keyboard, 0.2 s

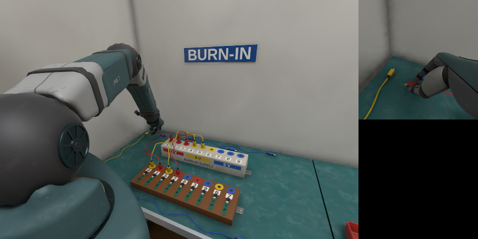R -175 462 911, -39 89 26, 56 0 83, 2, tips 16 33 124, 16 57 126, 7 45 65. Base. Camera 508, -2 39 92, 100 6 0

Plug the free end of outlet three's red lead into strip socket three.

> r21 s1 i1 q2 l2 x2 thumb 1 4 -2 index 1 -4 -1
